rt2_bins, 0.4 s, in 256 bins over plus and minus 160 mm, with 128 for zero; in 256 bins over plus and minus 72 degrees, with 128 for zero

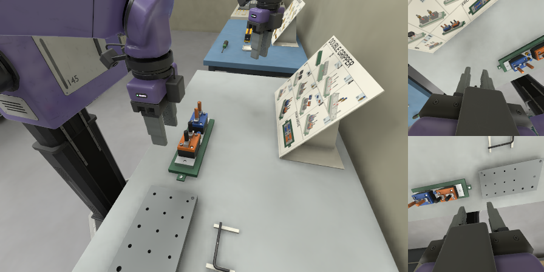R 422 -146 218, 1 1 -100, 4 -100 -1, 50. L 580 245 252, 0 0 -100, -67 -75 0, 26. Base. Camera 580 -408 471, -20 71 -68, 96 27 0

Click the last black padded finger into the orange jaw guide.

0 127 100 135 128 128 128 120 128 128 128 128 128 128 184 128 128 128
